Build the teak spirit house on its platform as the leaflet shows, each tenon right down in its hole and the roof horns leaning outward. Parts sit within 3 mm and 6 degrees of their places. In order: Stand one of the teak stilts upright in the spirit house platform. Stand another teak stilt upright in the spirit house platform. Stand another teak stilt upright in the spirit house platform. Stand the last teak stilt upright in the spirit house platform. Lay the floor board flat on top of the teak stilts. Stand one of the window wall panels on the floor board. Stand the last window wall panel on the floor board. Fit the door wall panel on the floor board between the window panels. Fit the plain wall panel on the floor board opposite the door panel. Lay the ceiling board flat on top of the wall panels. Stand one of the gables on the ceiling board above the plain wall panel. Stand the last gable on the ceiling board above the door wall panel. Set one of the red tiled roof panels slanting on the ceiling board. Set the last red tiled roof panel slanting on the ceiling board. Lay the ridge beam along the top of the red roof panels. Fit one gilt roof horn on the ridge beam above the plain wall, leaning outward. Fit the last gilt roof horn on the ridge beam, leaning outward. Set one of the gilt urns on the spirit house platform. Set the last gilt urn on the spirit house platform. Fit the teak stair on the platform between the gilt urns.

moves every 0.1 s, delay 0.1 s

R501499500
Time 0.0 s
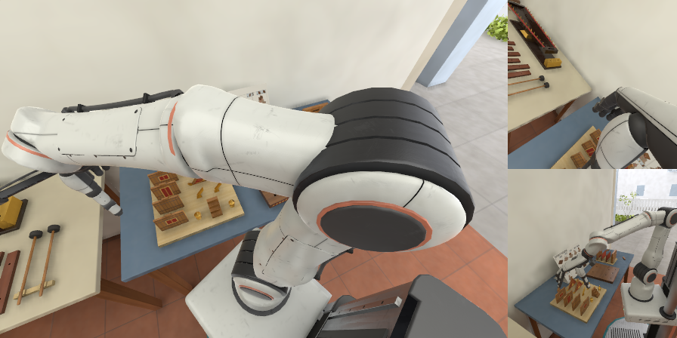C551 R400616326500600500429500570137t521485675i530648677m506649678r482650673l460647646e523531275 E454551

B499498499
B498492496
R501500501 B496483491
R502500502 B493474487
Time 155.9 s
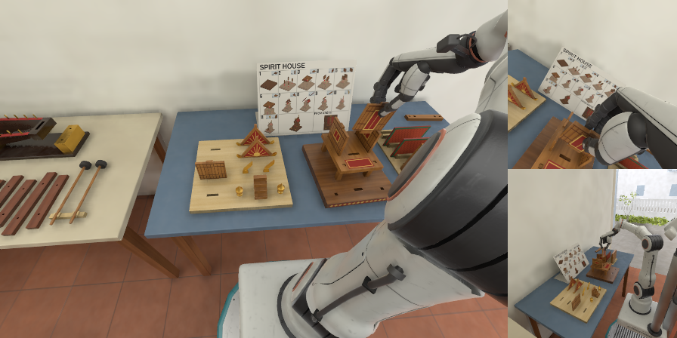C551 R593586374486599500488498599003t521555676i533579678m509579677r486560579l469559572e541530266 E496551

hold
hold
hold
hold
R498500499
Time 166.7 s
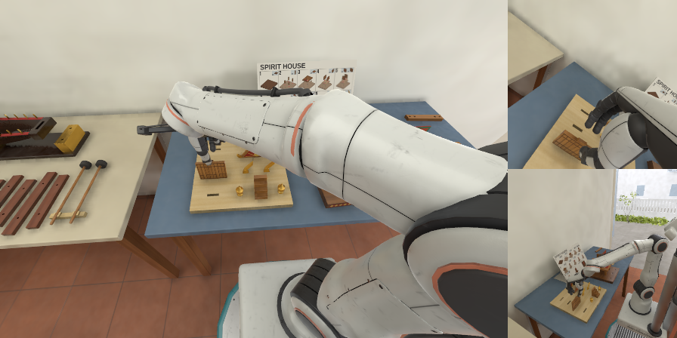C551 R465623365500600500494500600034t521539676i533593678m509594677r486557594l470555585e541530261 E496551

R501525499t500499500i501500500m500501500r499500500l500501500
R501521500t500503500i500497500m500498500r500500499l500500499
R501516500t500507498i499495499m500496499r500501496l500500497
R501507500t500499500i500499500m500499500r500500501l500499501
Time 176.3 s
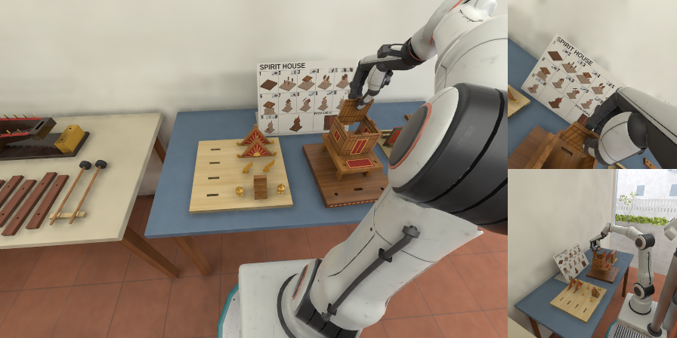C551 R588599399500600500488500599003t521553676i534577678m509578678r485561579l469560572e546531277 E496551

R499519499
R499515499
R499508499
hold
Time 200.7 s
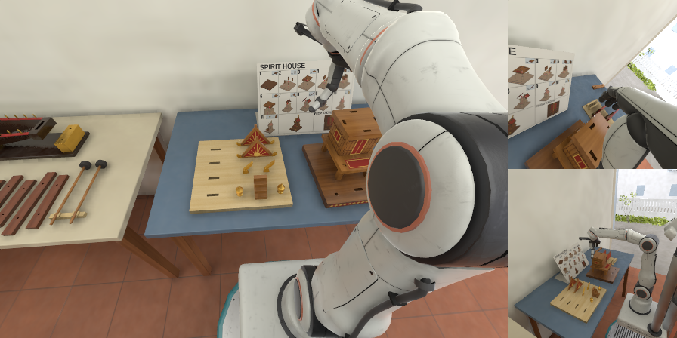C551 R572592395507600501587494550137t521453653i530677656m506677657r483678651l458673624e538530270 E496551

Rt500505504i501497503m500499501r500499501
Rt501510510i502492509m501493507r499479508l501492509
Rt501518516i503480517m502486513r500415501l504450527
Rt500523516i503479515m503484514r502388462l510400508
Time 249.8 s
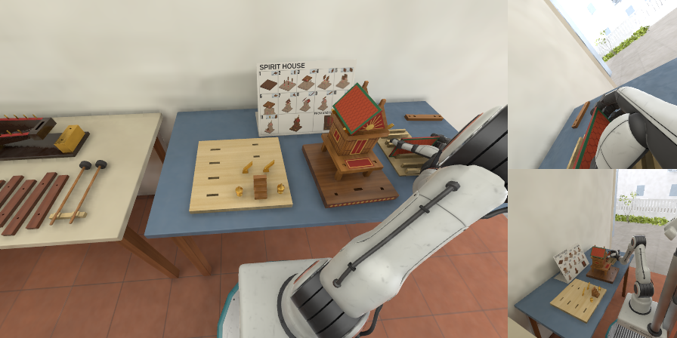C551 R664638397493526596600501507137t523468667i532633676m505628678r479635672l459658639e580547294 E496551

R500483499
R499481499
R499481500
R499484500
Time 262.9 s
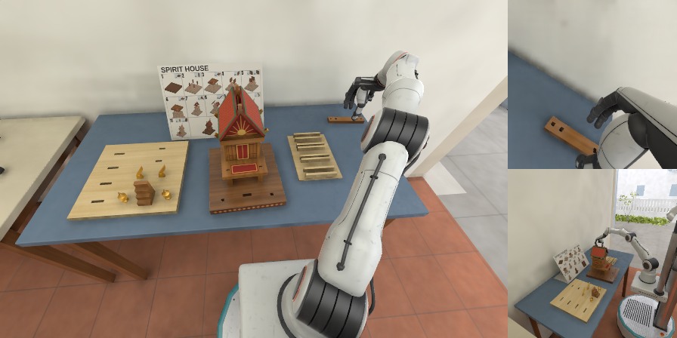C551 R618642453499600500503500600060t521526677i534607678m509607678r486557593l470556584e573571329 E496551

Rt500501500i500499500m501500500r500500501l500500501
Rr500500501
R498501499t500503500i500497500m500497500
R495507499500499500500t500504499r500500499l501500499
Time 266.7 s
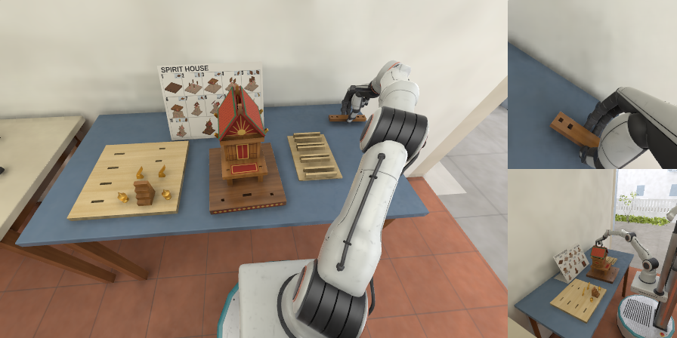C551 R616647453500600500502500600027t521539676i534587678m508587677r486558581l469558573e572571329 E496551

R500484500
R500490499
Rm500493498r499502499
R499499499
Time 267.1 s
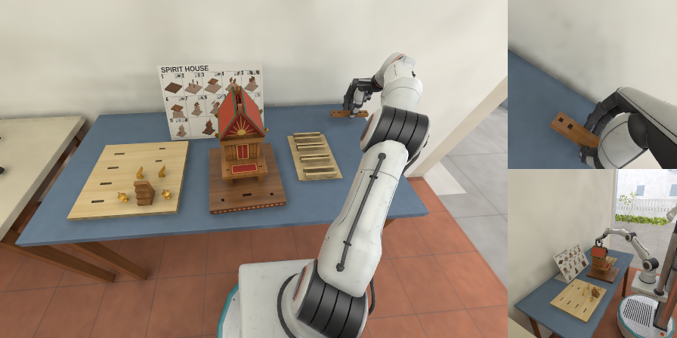C551 R616643453500600500502500600027t521539676i534587678m509587678r486561580l469559573e572570329 E496551

hold
R497495498500499500500
R492484495500496500500
R483473489500493500500
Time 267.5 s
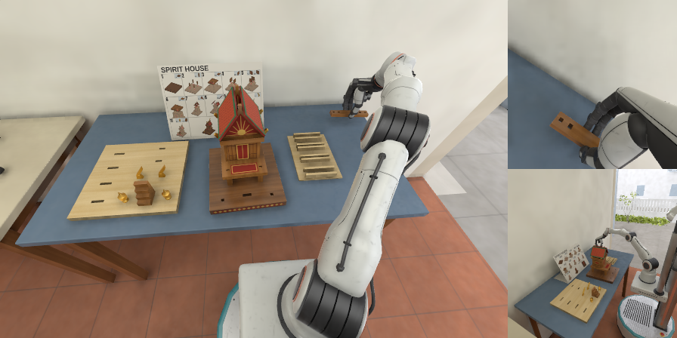C551 R614639452500600500497500600027t521539676i534587678m509587678r485561580l469559572e572569328 E496551

R469466481500490500500
R458464475500487500500
R451464471500484500500
R450467469499481500500
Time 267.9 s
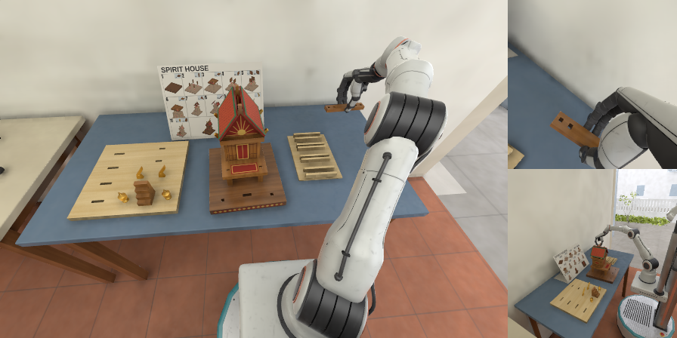C551 R598626443501600501480499598027t521539676i534587678m509587678r485561580l469559572e564554318 E496551

R449469468498480500500
R447469468498479501500
R446468467498478501500
R447469468498477501500
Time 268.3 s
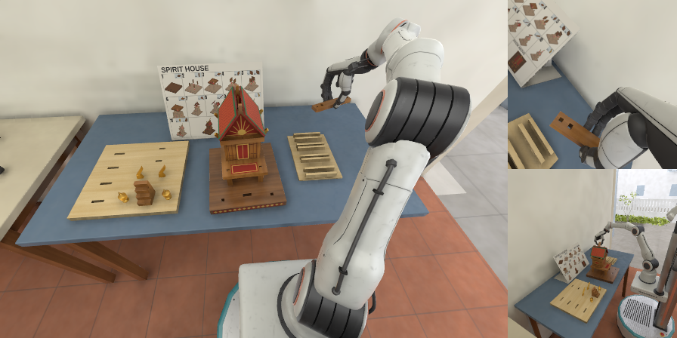C551 R576613430502600501451500587027t521539676i534587678m509587678r485561580l469559572e556544307 E496551

R448470468498477502500
R448471469498477502500
R447469468498476501500
R448470468497476501500
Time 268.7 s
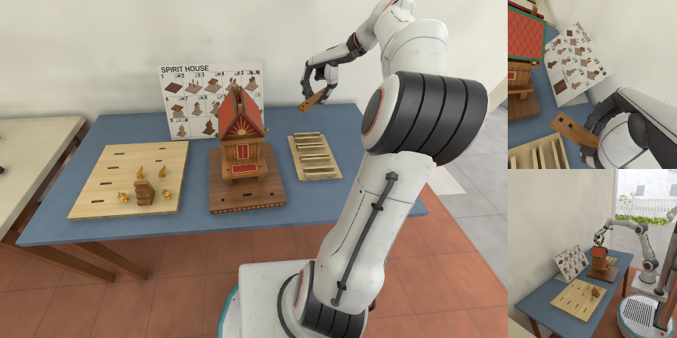C551 R553600417502600502424500565027t521539676i534587678m509587678r485561580l469559572e549538299 E496551

R448470468497476501500
R448470468498477501500
R447469468498478501500
R449470469498479501500
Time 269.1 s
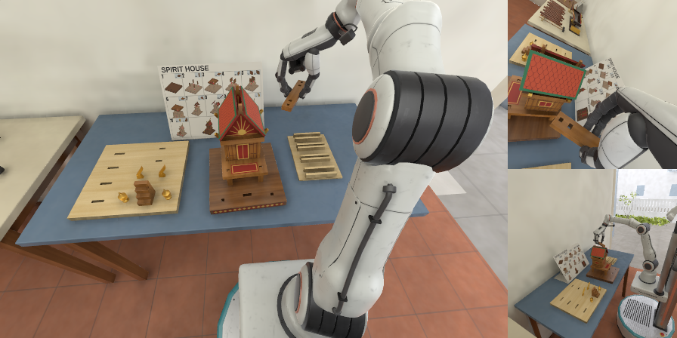C551 R528586402502600502405502532027t521539676i534587678m509587678r485561580l469559572e544536295 E496551

R448470468497479501500
R449470468498480501500
R450471470498482501500
R452473470498484501500
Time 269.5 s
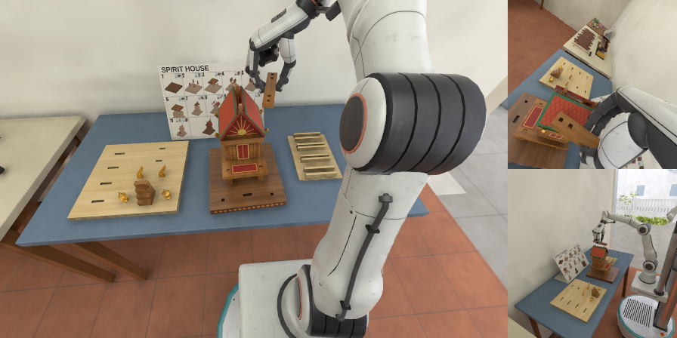C551 R508575391502600502400502507027t521539676i534587678m509587678r485561580l469559572e539535292 E496551

R456476472498486501500
R460481475498488501500
R472496483498492501500
R485507490499495501500
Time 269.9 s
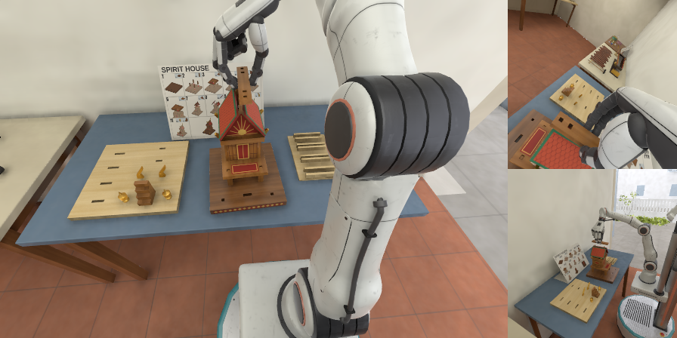C551 R492568381502600501401502489027t521539676i534587678m509587678r485561580l469559572e535534291 E496551

R495507496499498501500
hold
hold
hold
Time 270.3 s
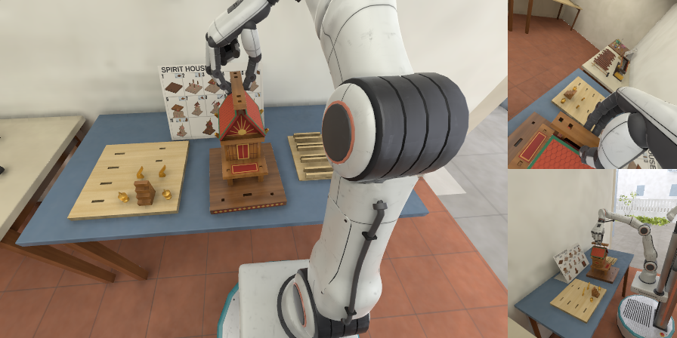C551 R490570380502600500401502488027t521539676i534587678m509587678r485561580l469559572e534534291 E496551

hold
hold
R502500499
hold
hold
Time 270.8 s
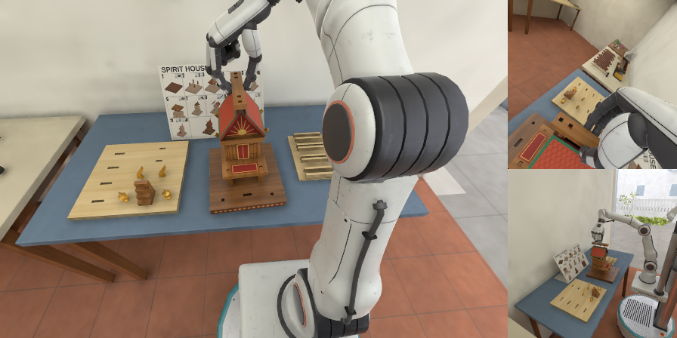C551 R491570380501600500401501488027t521539676i534587678m509587678r485561580l469559572e535534291 E496551

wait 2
R501501501
R501502502500499501500
R501503502
R501503501
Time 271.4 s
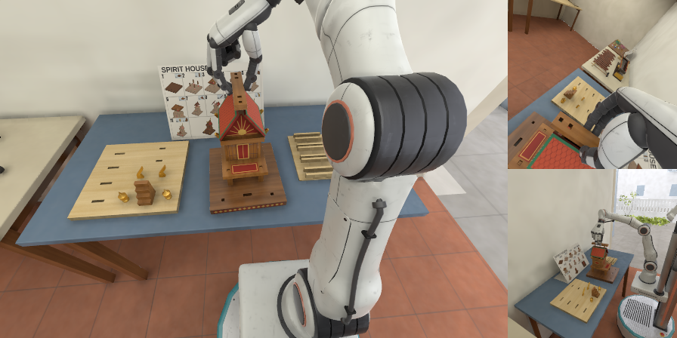C551 R491571381501600500401501487027t521539676i534587678m509587678r485561580l469559572e535535292 E496551

R501504500
R501504500
R501504500
R501504499
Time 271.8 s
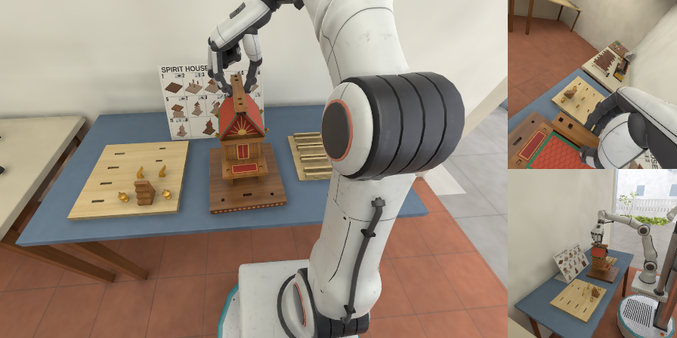C551 R491573382500600500401500487027t521539676i534587678m509587678r485561580l469559572e535535292 E496551

R501505499
R501504499
R501504499
R501504499
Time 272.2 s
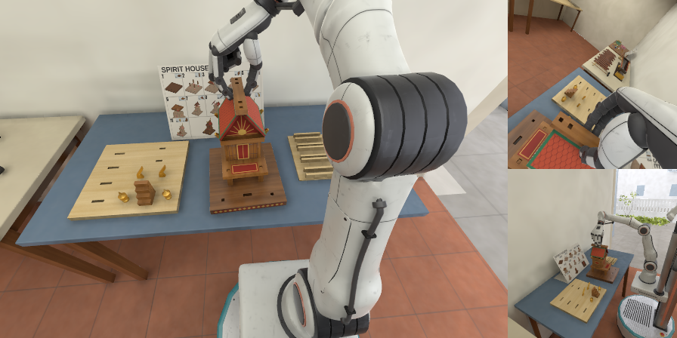C551 R491576382501600500401501487027t521539676i534587678m509587678r485561580l469559572e535534291 E496551

R501504499
R501503499
R501499499
hold
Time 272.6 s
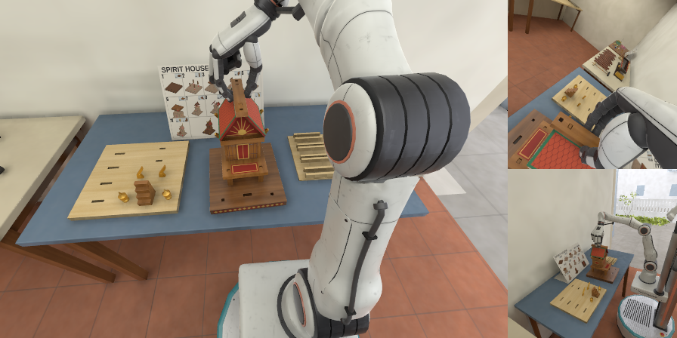C551 R491577382500600500401500487027t521539676i534587678m509587678r485561580l469559572e535534291 E496551

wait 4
Rt501510498i499496499m500495498
Rt500502500i500499500m500499500
Rt500499500i500501500m500501500
Rt500499500i500501500m500502500
Rt500498500i500502500m500502500
Rt500498500i500503500m500503500
Rt500494500i500509500m500509500r500499502l500499502
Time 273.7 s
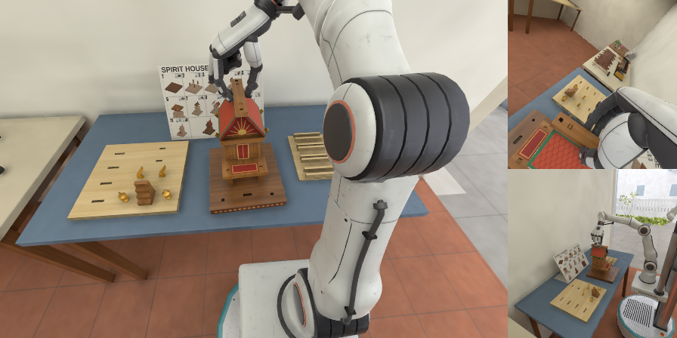C551 R491577382501600500401501487033t521536677i534590678m509590678r485561580l469559572e535534291 E496551

Rt500494500i500510500m500511500r500500505l501497507
Rt500497500i500508500r500498505l501498505
Rt500501500r500497509l502497505
Rr500498507l501498504
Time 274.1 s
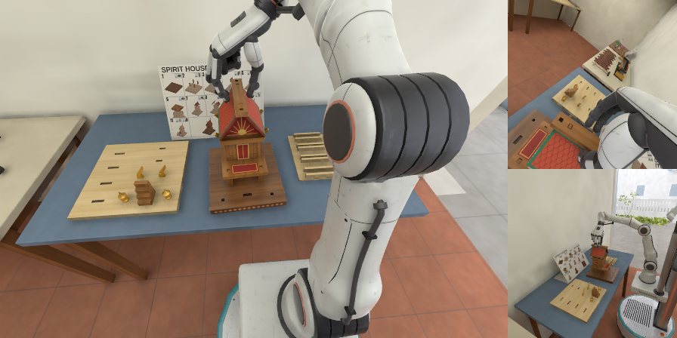C551 R491577382501600500401501487048t521531677i534600678m509601678r486558586l469556579e535534291 E496551

Rr500499507l501498504
Rr500500503
Rr500500502l501500502
Rr500500501
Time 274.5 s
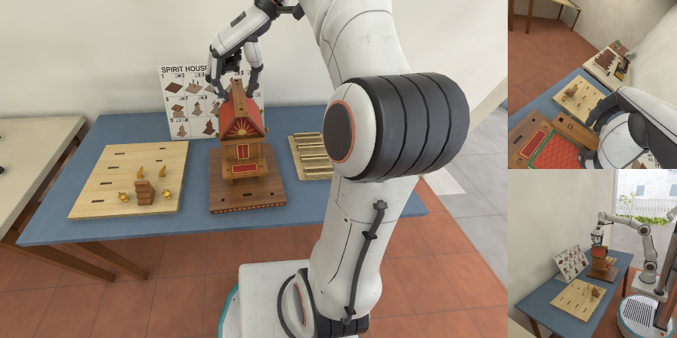C551 R491577382501600500401501487047t521532677i534600678m509601678r486557593l470555584e535534291 E496551

Rl500501502
hold
R500497499
R500490499
R501481499
R501474499
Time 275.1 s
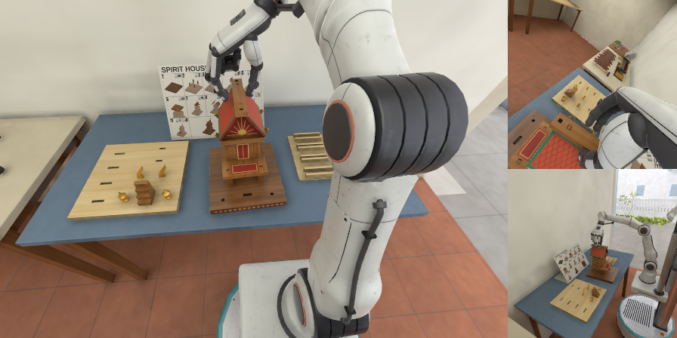C551 R491573382500600500401500487047t521532677i534600678m509601678r486557594l469555585e535535292 E496551

R501474499
R501487499
R501500499500499500500
hold
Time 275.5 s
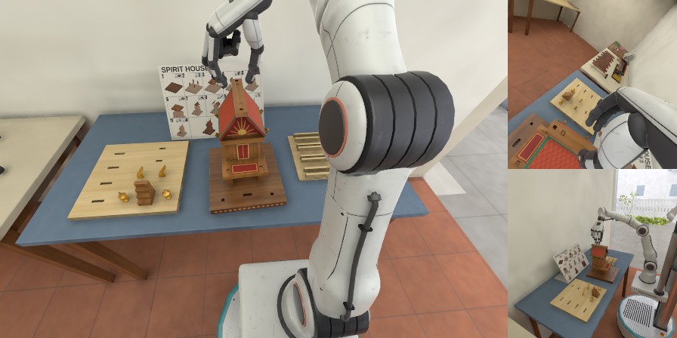C551 R491566382500600500401500487047t521532677i534600678m509601678r486557594l469555585e534535294 E496551

hold
hold
Rt500497500i499504501m500498498
Rt500486502i497518503m499481487
Rt500470502i494529502m498465463
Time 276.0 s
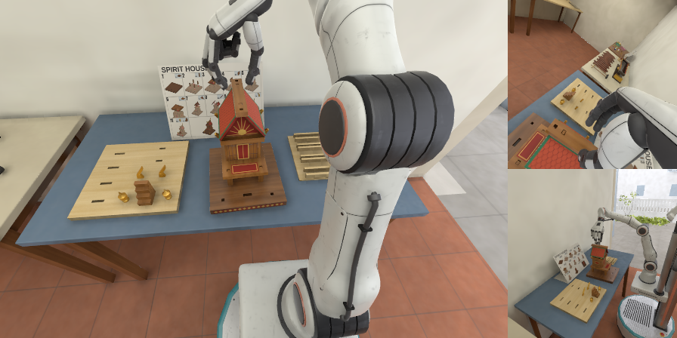C551 R491567382500600500401500486049t521531677i533603679m509599677r486557594l469555585e534535294 E496551

Rt501466501i493535499m499468444
Rt501468497i493529496m500485449
Rt500481496i494517496m501496474
Rm501497490
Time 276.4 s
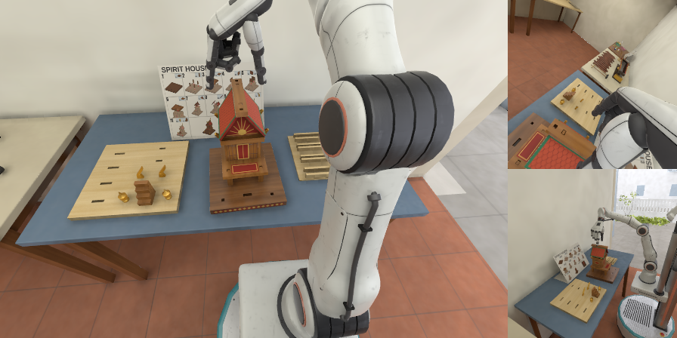C551 R491567382500600500401500486093t522490677i525645678m508563614r486557594l469555585e534535294 E496551

Rm501499493
hold
hold
hold
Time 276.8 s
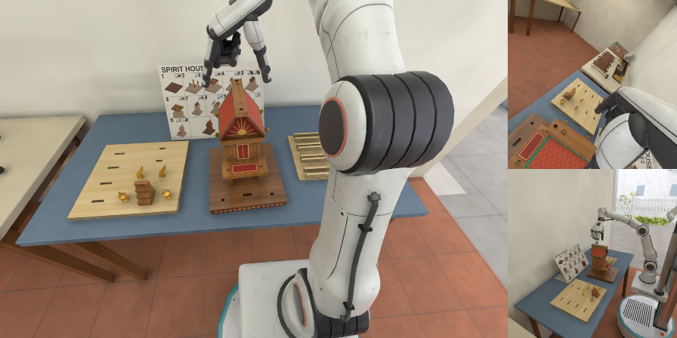C551 R491567382500600500401500486099t521485675i522648676m509562605r486557594l469555585e534535294 E496551

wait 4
R500498499500501500500t500503501i499497501
R495488498501504499500t500511502i499488502
R487480496502508499500t500516501i499483501
R473492492504512498500t500513500i500487500
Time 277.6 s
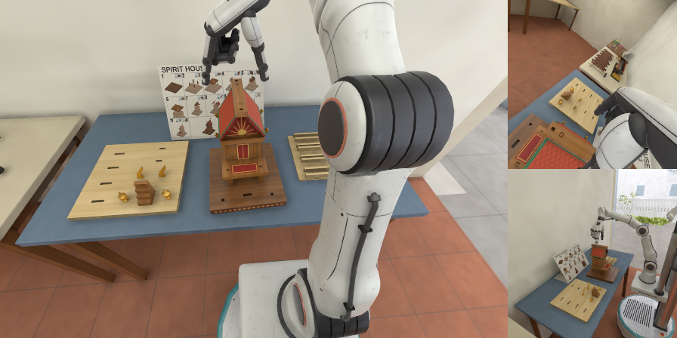C551 R488563381502600501400502492082t521496677i521635678m509562605r486557594l469555585e534535293 E496551

R461511490505515496500t500509500i500490500
R456524489506518496500t500510500i500489500
R459530490507520497500t500513500i500487500
R461534490507521497500t500511500i500489500
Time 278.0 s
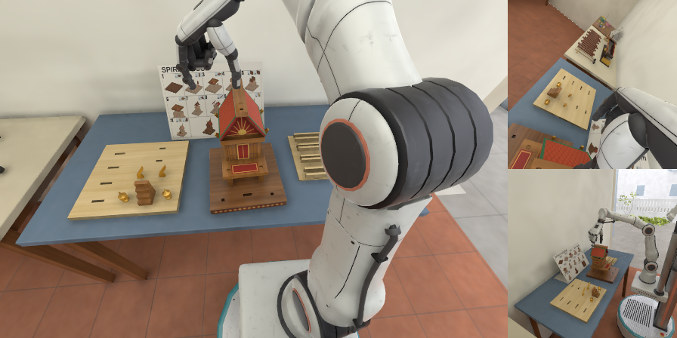C551 R471571378510599506402509519060t521510677i521620678m509562605r486557594l469555585e532532280 E496551

R463535491507521497500t500510500i500488500
R465534491508521497500t500510500i500488500
R467532492508521497500t500509500i500488500
R468531492508521497500t500509500i500488500
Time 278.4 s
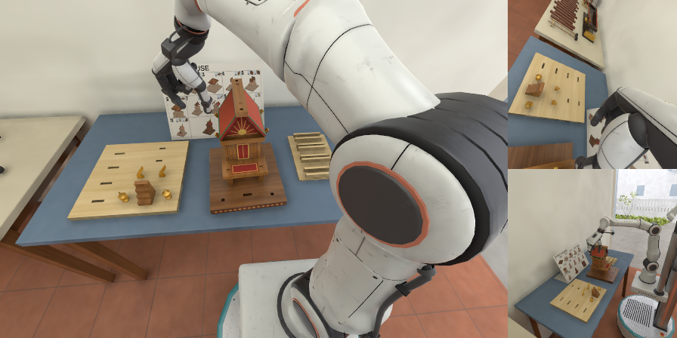C551 R456586375519598510414512550040t521522677i521606678m509562605r486557594l469555585e532530272 E496551

R469531493507520496500t500510500i500488500
R468532493507520496500t500510500i500494500
R467533493508520496500t500511500i500494500
R464536493508522495500t500501499
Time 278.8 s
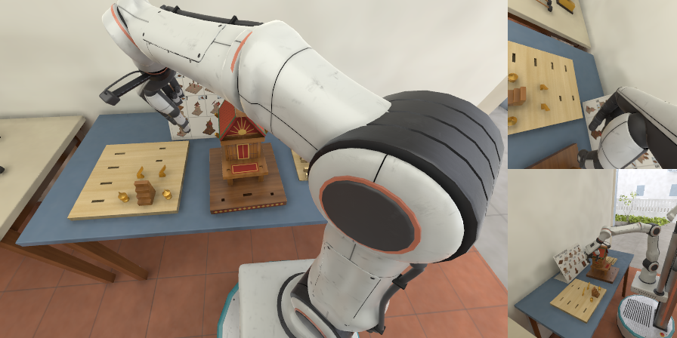C551 R442600373529595511434511575023t521535677i522596678m509562605r486557594l469555585e526531275 E496551

R460540492508525495500t500500499i500499500
R459542493508524495500t500504500i500499500
R460541493507522495500t500506500i500494499m500500499r500500499l501500499
R462540493506521495500t500499501i500499500m500500501r500499500l501500500
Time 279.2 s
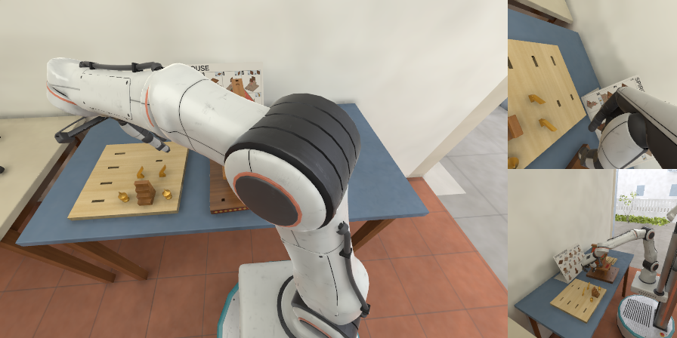C551 R425617370539592508466507594017t522539676i522592678m509562605r486557594l470555585e504539283 E496551

R464538493506518495500t500502500m500500501
R466539493505516495500m500500501r500500501
R476535495504512497500t500503500
R490529497502508498500
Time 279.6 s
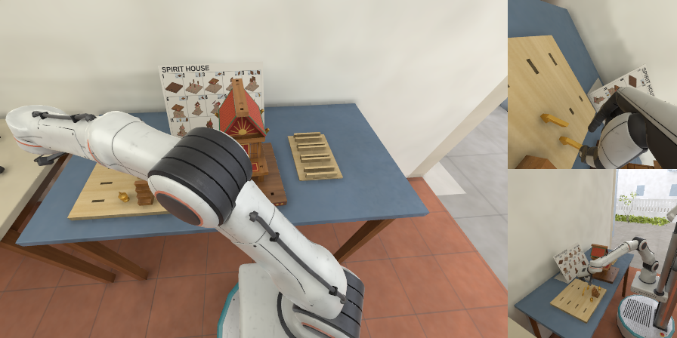C551 R412633367546589504490501600016t522540677i522592678m509562606r486557594l470555585e483555289 E496551

R499517499501504499500
hold
hold
R503505498
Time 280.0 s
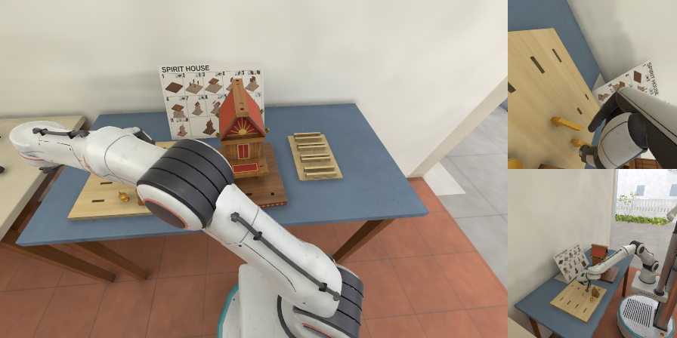C551 R411637367547588503494500600016t522540677i522592678m509562606r486557594l470555585e480558290 E496551

R506512498499499500500
R509517499
R510517500
R509514499
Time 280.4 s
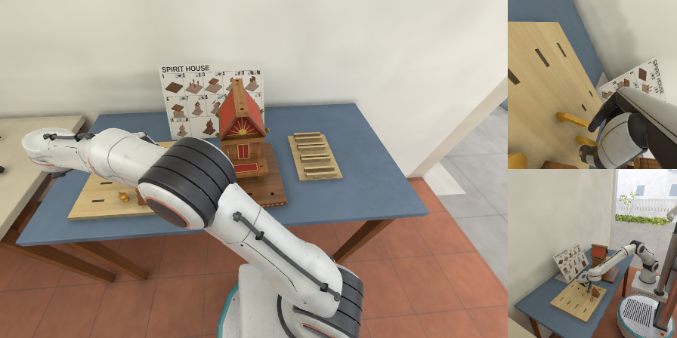C551 R414644367547588502493501600016t522540677i522592678m509562606r486557594l470555585e481557290 E496551

R507510499
R504505500
R502501500
hold
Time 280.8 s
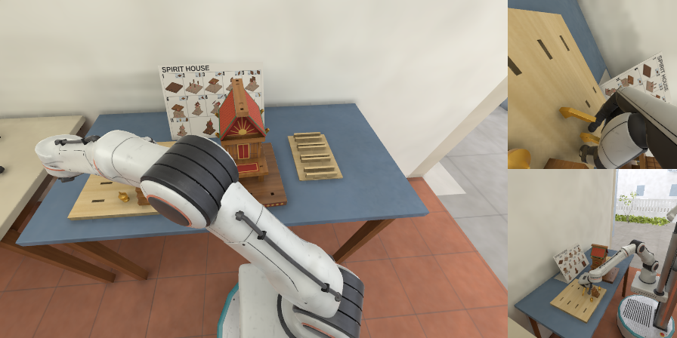C551 R415647367547588502493501600016t522540677i522592678m509562606r486557594l470555585e481556290 E496551

hold
Rt500505500i500494500
hold
Rt500505500i500494500
Rt500505500i501494500
Rt500505500i501494500
